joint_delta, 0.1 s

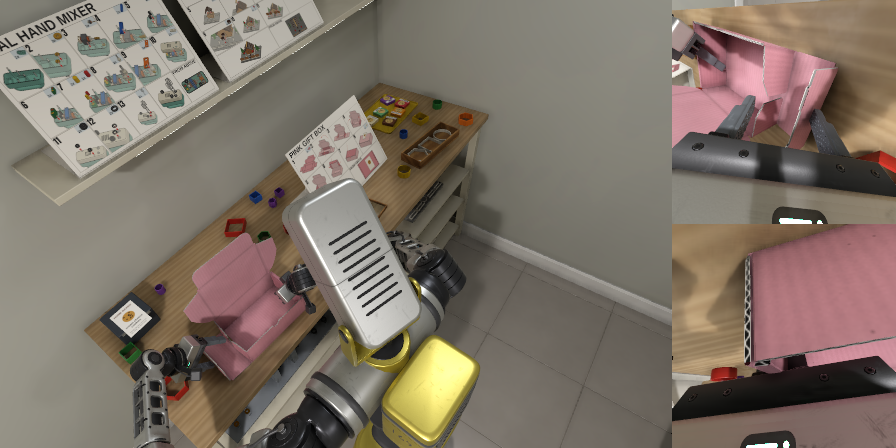R joints 45 30 -68 103 20 -80 66, 503 -105 23, 57 -2 -82, 2 100 0, 9. L joints 55 48 -62 81 106 -71 19, 487 180 76, -2 -65 -76, 1 76 -65, 73. Torso joints 464. Base. Camera -174 271 1133, 49 -46 -74, -76 -65 -10

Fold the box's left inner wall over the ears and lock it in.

R491501493494484518506491 L519440476474501531521499 T498 B500500500
